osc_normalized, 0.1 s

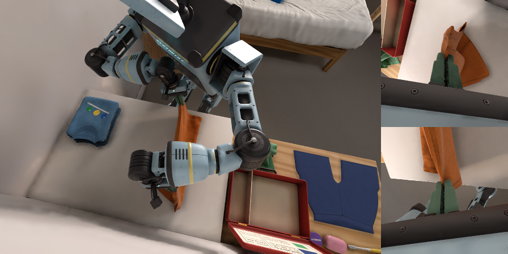R 203 112 134, -12 33 -94, 67 -67 -32, 3. L 504 390 192, -17 38 -91, 66 -64 -39, 4. Base. Camera 554 485 915, -34 -28 -90, -72 70 5

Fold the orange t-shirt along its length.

[-0.003, 0.005, 0.003, 0.008, -0.003, -0.001, 1.00, -0.008, 0.009, 0.008, 0.004, 0.003, -0.002, 0.97, 0.000, 0.000, 0.000]
